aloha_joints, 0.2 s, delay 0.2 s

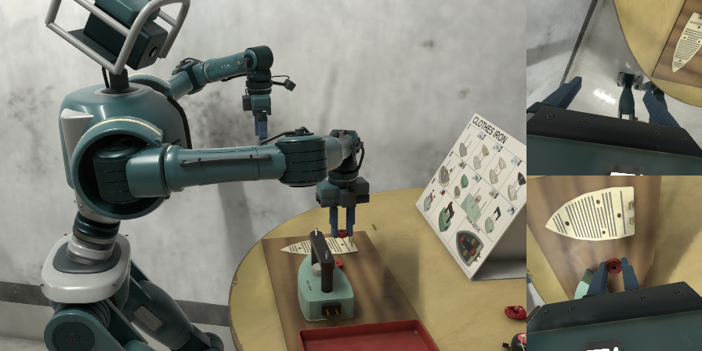R joints 94 12 -104 80 96 -78 -29, 490 -12 865, 0 0 -100, 99 10 0, 25. L joints 96 73 -76 126 -77 105 -126, 341 297 1009, 0 1 -100, 0 -100 -1, 110. Torso joints 343. Base. Camera 203 -1235 1467, 9 93 -35, 99 -10 -4
[1.684, 1.275, -1.334, 2.193, -1.339, 1.836, -2.190, 1.00, 1.639, 0.208, -1.815, 1.393, 1.683, -1.358, -0.507, 0.23, 0.343, 0.000, 0.000, 0.000]

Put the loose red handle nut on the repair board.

[1.685, 1.274, -1.333, 2.192, -1.337, 1.837, -2.190, 1.00, 1.549, 0.185, -1.874, 1.350, 1.622, -1.267, -0.513, 0.00, 0.343, 0.000, 0.000, 0.000]
